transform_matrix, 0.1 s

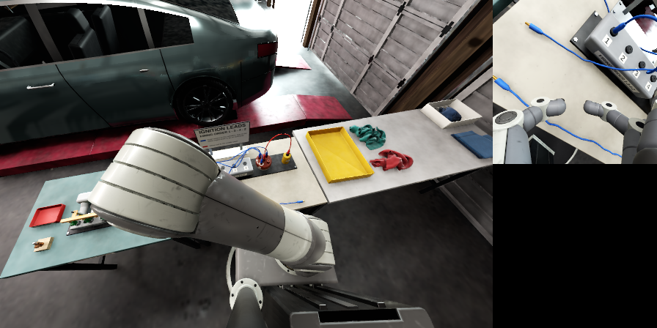R 307 308 853, 44 3 -90, 68 -66 31, 26, tips 0 -26 158, 30 125 157, 0 24 160, -30 122 159. Base. Camera 9 155 1653, 54 -2 -84, -3 -100 0
matrix: 0.586 0.681 0.439 0.307 0.746 -0.665 0.034 0.308 0.315 0.307 -0.898 0.853; gripper: 0.026; thumb: 0.000 -0.026 0.158; index: 0.030 0.125 0.157; middle: 0.000 0.024 0.160; ring: -0.030 0.122 0.159
base: 0.000 0.000 0.000

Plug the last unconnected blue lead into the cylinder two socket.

matrix: 0.515 0.779 0.359 0.292 0.810 -0.579 0.093 0.329 0.280 0.243 -0.929 0.849; index: 0.030 0.126 0.156; ring: -0.030 0.126 0.156
